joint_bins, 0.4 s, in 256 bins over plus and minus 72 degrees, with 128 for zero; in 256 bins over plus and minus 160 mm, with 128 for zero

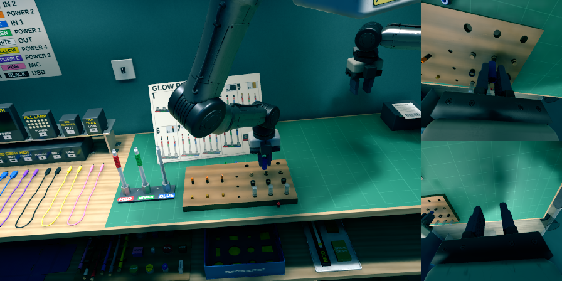R joints -25 32 -19 125 18 -89 55, 210 -261 249, 0 0 -100, -39 -92 0, 32. L joints 14 24 -77 85 21 -66 41, 249 99 86, 0 0 -100, -47 -88 0, 15. Torso joints 704. Base. Camera -465 608 770, 75 -34 -56, -47 -88 -9

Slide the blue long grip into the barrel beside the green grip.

128 128 128 128 128 128 128 88 133 147 132 144 139 126 121 29 128 128 128 128
